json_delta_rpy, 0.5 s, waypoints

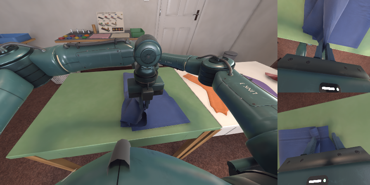R 728 -164 162, 52 11 -85, 10 -99 -6, 52. L 339 -67 264, 0 0 -100, 0 -100 0, 11. Base. Head -9 43. Camera 111 -12 552, 72 -11 -68, -15 -99 0

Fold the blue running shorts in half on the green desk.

{"right": {"position": {"x": -0.7, "y": -33.9, "z": 3.7}, "rotation": {"roll": -0.1, "pitch": 0.0, "yaw": 0.0}}, "left": {"position": {"x": 0.0, "y": -0.1, "z": 0.0}, "grip": 0.05}, "base": {"forward": 0.0, "left": 0.2, "turn_left": 0.0}}
